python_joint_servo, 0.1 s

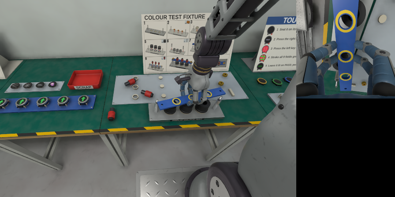R joints 3 13 137 0 29 -16, 648 -19 106, 1 0 -100, 97 24 0, 34, tips 18 -25 146, 18 25 146, -18 25 146, -18 -25 146. Torso joints 384. Base. Head -4 51. Camera 297 185 546, 63 -4 -78, -7 -100 0
arm.servo_j([0.050, 0.227, 2.396, -0.007, 0.513, -0.287])
arm.gripper.move(0.034)
arm.move_thumb(0.018, -0.025, 0.146)
arm.move_index(0.018, 0.025, 0.146)
arm.move_middle(-0.018, 0.025, 0.146)
arm.move_ring(-0.018, -0.025, 0.146)
torso.move(0.384)
base.move(0.000, 0.000, 0.000)
head.move(-0.066, 0.887)

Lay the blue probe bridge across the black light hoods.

arm.servo_j([0.049, 0.195, 2.384, -0.008, 0.558, -0.286])
arm.gripper.move(0.019)
arm.move_thumb(0.018, -0.005, 0.139)
arm.move_index(0.018, -0.002, 0.135)
arm.move_middle(-0.018, -0.003, 0.135)
arm.move_ring(-0.018, 0.002, 0.135)
